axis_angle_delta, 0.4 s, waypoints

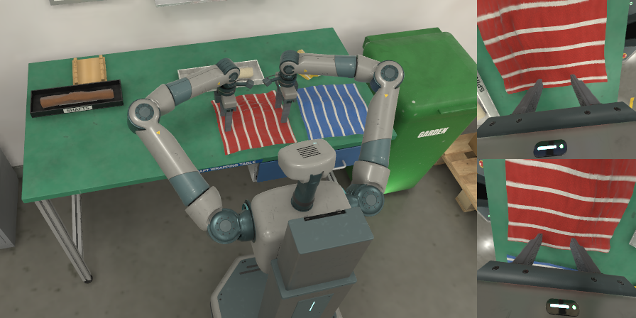R 560 -107 899, 0 0 -100, 100 0 0, 71. L 558 122 899, 0 0 -100, -100 0 0, 70. Base. Camera -575 408 2195, 58 -18 -80, -23 -97 5

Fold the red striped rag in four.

right position: 1.3 0.1 -2.8
left position: 1.2 -0.2 -2.7
base: 0.0 0.0 0.0
